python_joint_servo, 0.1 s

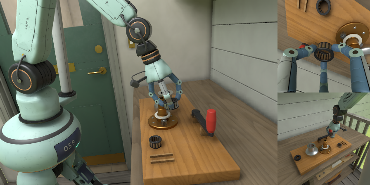R joints -9 12 116 -3 26 -96, 478 73 170, 31 4 -95, -28 96 -5, 44, tips 0 -28 146, 26 15 146, -28 16 146. Torso joints 267. Camera 587 -465 414, -36 87 -34, 93 34 -11
arm.servo_j([-0.152, 0.207, 2.022, -0.054, 0.447, -1.674])
arm.gripper.move(0.044)
arm.move_thumb(0.000, -0.028, 0.146)
arm.move_index(0.026, 0.015, 0.146)
arm.move_middle(-0.028, 0.016, 0.146)
torso.move(0.267)

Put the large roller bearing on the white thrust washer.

arm.servo_j([-0.255, 0.172, 2.013, -0.062, 0.565, -1.655])
arm.gripper.move(0.029)
arm.move_thumb(0.000, -0.014, 0.141)
arm.move_index(0.007, 0.004, 0.138)
arm.move_middle(-0.009, 0.006, 0.138)
